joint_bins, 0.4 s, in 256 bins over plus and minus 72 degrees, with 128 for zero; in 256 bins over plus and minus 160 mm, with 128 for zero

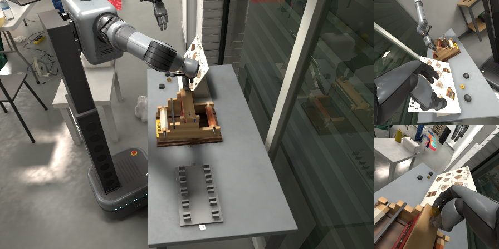R joints 29 97 -67 134 81 -21 -21, 393 -247 209, 0 -1 -100, 47 88 -1, 18, tips 17 29 123, 25 66 125, 6 62 123, -14 42 57. L joints 40 77 -39 105 120 -71 -72, 513 238 335, 7 -8 -99, 16 98 -7, 52, tips 17 -12 124, 27 -81 125, 6 -81 125, -13 -40 66. Torso joints 845. Base. Camera -241 -1259 1105, 38 60 -70, 85 -53 0

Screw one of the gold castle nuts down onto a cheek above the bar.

83 123 159 130 45 126 222 6 130 140 123 128 122 126 128 123 126 128 128 128 128 128 128 128 128 128 128 138 128 128 128 128 128 128 128 128 128 128 128 128 128 128 128 128
